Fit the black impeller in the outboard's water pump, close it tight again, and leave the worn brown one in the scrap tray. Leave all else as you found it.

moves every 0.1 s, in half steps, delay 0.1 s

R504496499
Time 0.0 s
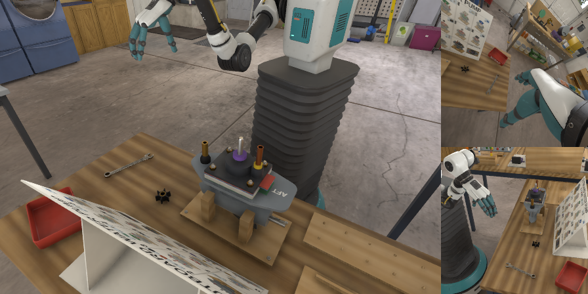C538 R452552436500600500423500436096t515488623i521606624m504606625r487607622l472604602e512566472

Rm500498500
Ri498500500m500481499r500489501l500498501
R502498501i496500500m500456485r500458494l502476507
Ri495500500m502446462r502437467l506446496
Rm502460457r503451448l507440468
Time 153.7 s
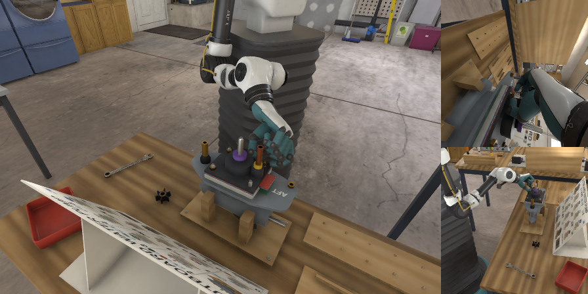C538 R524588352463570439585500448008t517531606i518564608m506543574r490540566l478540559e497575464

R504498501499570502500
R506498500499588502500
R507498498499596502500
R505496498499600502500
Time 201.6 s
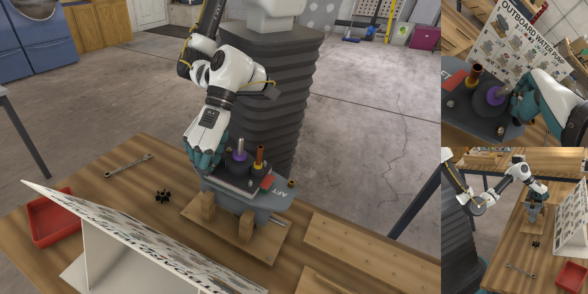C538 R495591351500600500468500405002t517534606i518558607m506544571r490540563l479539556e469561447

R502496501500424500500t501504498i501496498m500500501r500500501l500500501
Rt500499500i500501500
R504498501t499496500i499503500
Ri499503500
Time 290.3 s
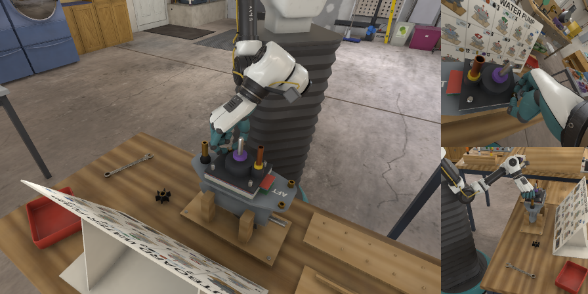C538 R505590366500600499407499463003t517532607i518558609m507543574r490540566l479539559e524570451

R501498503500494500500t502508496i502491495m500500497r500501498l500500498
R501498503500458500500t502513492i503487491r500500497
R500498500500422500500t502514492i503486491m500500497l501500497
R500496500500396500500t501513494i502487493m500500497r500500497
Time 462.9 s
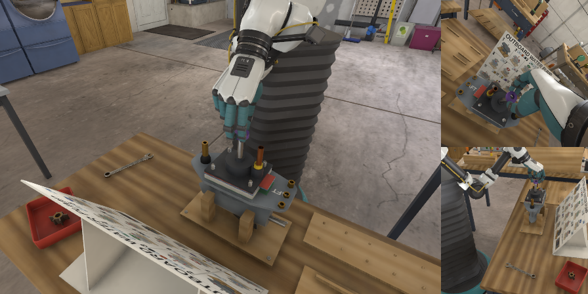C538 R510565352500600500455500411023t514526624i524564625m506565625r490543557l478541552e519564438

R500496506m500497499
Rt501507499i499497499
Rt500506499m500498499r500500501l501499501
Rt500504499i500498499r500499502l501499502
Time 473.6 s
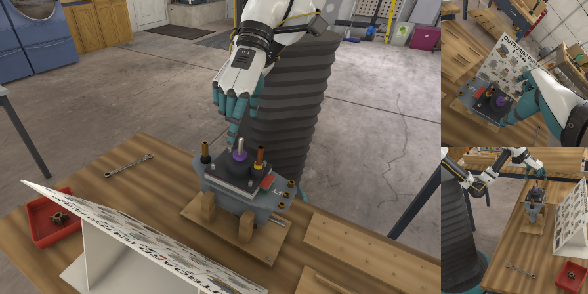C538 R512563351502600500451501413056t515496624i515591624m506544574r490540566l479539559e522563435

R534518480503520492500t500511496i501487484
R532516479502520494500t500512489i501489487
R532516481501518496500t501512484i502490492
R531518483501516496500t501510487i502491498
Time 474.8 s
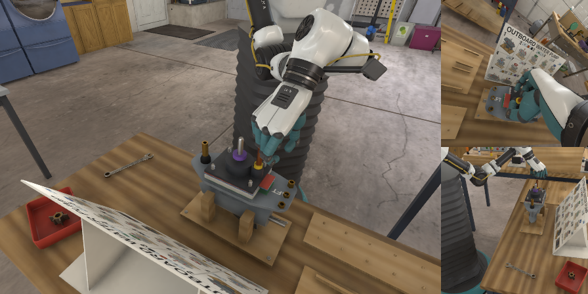C538 R530575341507600502425507434013t517526606i518565608m507543574r490540566l479539560e540556430

R530524487499516502500t501507498i501492497m500500498r500500498l500500499
R526530492499516504500t501501500i500499500m500501500r500500499l501500500
R523532493498516506500m500500501r500500501
R514534496500516506500t500498501i499504502m500500501r500500501
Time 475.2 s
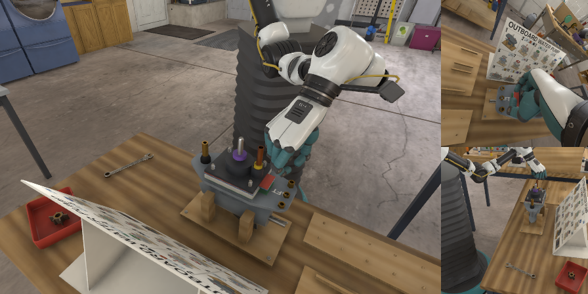C538 R534580338506600501419505441008t518530606i518562607m506544574r490540565l479539559e543554429

R509538499500516506500
R501538503498516506500i500501500
R499538504498516506500
R494538504499514504500
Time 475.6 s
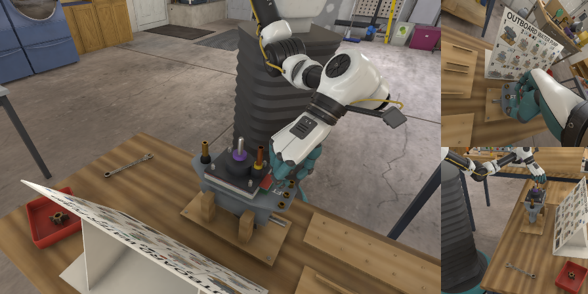C538 R535589338501600500413501451010t518529607i518565608m507544574r490540566l479539560e545552429

R495534502499510504500
R497522503499506502500
hold
hold
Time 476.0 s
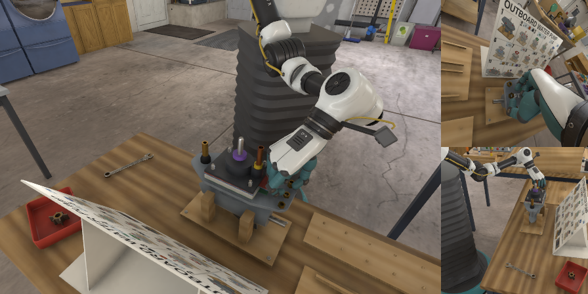C538 R534594338500600500410500456010t518529607i518565608m507544574r490540566l479539560e544552429

hold
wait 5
R501504503500504500500
R500510500500508500500
R500516500500508500500
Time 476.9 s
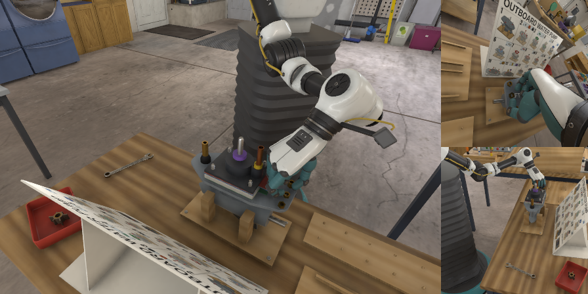C538 R534595338500600500409500458010t518529607i518565608m507544574r490540566l479539560e544552428

R500514500
hold
Rt500505500i501495500
hold
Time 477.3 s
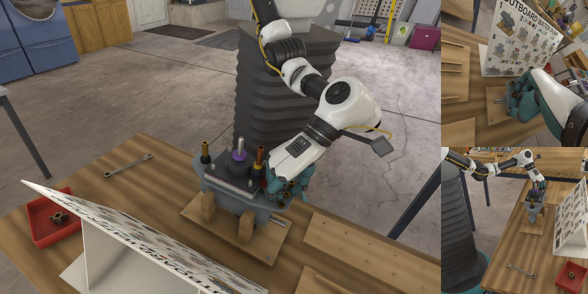C538 R534597337500600500409500460009t518530607i518564608m506543574r490540566l479539560e544551427

Ri500495500
Rt500502500i500495500
Ri500495500
Rt500498499i500499499
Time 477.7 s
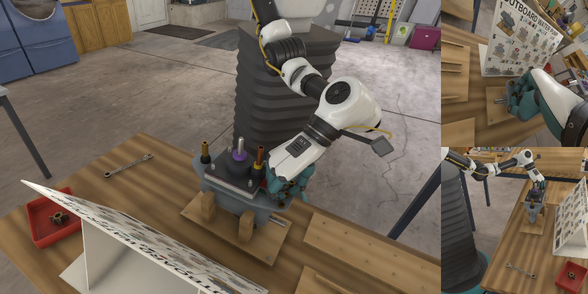C538 R534597337500600500409500459002t518533607i518558608m506543574r490540566l479539560e544551427

Rt500501498i500498498m500500498r500500498l500500498
Rm500500497r500500497l500500497
Rt500504498i500497499m500500497r500500497
Rt500503499m500500497r500500497l500500497
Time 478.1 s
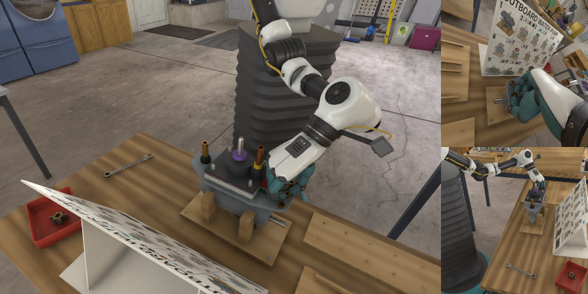C538 R534597338500600500409500459002t518534606i518558607m507543571r490540563l479539557e544552427

Rt500501500i500498500m500500497r500500497
Rm500500497r500501498l500501498
hold
hold
R501492503
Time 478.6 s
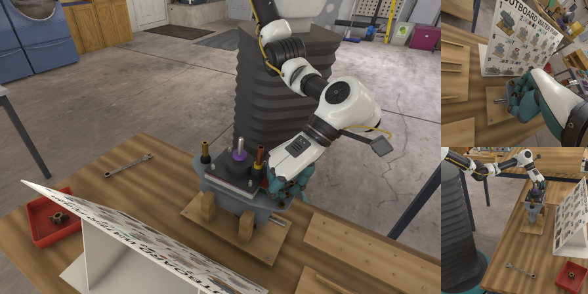C538 R534597338500600500409500460002t518534606i518558608m507543568r490541561l479540555e544552427

R501484503t500503499i500496499r500501499
R501478503t500502499
R502478501
R502484501i500497498
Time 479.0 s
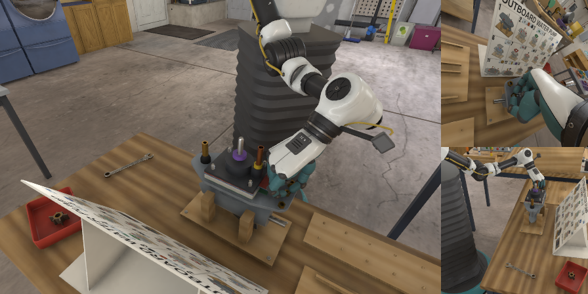C538 R534595338500600500409500460002t518534606i518557608m507543567r490542560l479540554e544551427

hold
Rr499500500
hold
hold
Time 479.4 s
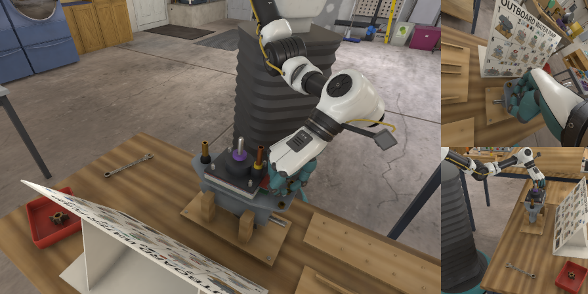C538 R534594337500600500409500460002t518534606i518558608m507543567r490541560l479540554e544551427

Rt500501499i500499499
Rt500500499i500499500r501500500
Rt500498500i500502500
Rt500495500i499504500
Rt500494502i499508500m500500502r500500501l500500501
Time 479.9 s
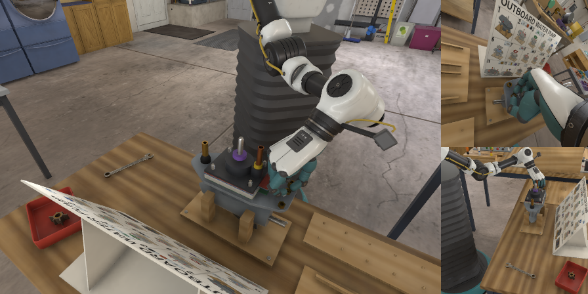C538 R534594337500600500409500460005t518531606i518560608m507543567r491541560l479540554e544551427

Rt500497500i499506500m500500504r499500502l500500502
Rm500500505r499500503l500500503
Rm500500504l500500502
Rr500500502l500500502
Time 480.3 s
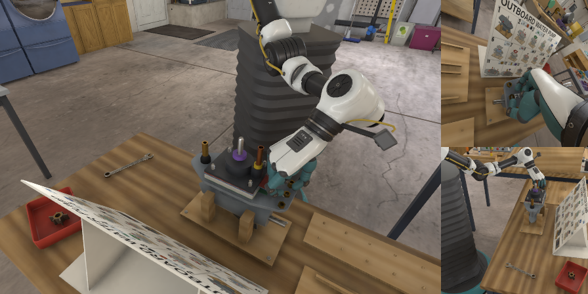C538 R534594337500600500409500460011t518528606i517566608m507543573r490541563l478540557e544551427

Rr500500502
Rm500500501
Rl501500501
Rr500499501
Rl500499501
Rr500499501l500499501
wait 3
R501496503499484502500
R501498503499466502500
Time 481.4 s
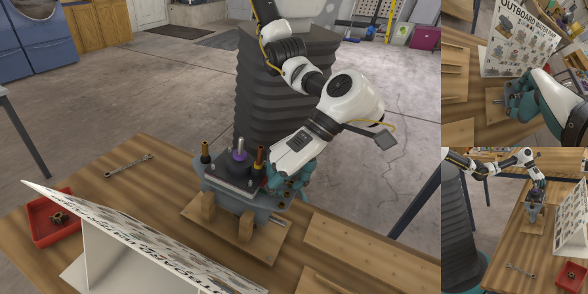C538 R534594337500600500409500459011t518528606i517566608m507543574r490540566l478539560e544552428

R501498503500450500500
R501498503500442500500
R501498503498438499500
R501500503498438499500
